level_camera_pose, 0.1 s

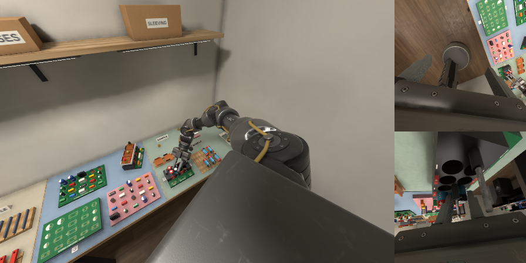R -130 737 436, -33 71 -62, 89 0 -46, 29. L -470 248 -84, 0 100 0, 14 0 99, 110. Base. Head -52 44. Camera 806, 0 69 72, 100 0 0
R468684359467571438589500454029 L382562229500600500514500599110 B500500500 E500500

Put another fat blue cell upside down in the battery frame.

R468683359467571438589500454040
